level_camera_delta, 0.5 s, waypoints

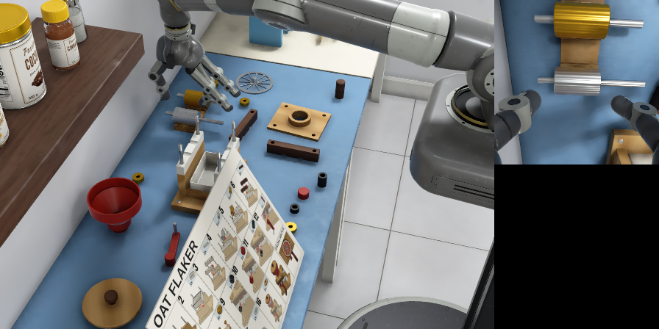R -163 1005 1360, 1 100 -1, 96 -1 -29, 75, tips 0 -50 176, 30 125 157, 0 48 178, -30 125 157. Base. Camera 1098, 0 67 74, 100 1 0

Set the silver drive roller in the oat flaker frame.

R502538502501498499501t500500500m500500500r500500500
